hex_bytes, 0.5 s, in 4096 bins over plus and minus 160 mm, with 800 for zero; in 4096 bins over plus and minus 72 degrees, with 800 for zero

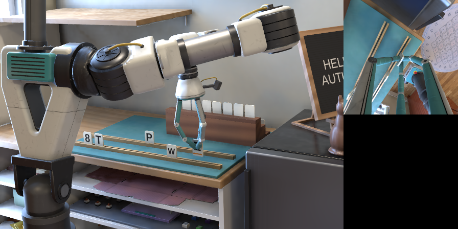R 51 540 1603, 9 99 -5, -50 0 -86, 0, tips 0 -8 199, 3 4 199, -5 4 198. Base. Camera 615, -1 27 96, 100 5 0

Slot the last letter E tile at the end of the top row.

5E867643F8227B1368E8C80080080080280D808800800800800800800
